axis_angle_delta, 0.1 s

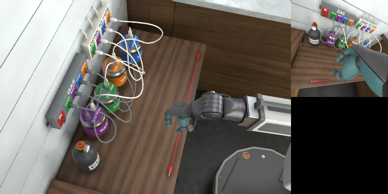R 573 270 1106, -7 22 -97, 97 -19 -11, 28, tips 15 26 122, 24 69 123, 6 69 123, -9 32 79, -18 32 70. Base. Camera 423 724 2155, 26 -42 -87, -85 -53 0

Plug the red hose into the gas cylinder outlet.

position: -0.3 1.0 -2.2; rotation: 0.00 -0.37 0.93 4.2; gripper: 2.8; thumb: 0.0 -0.1 0.0; index: 0.0 0.1 0.0; ring: 0.0 0.0 -0.1; little: 0.0 0.0 0.0
base: 0.0 0.0 0.0
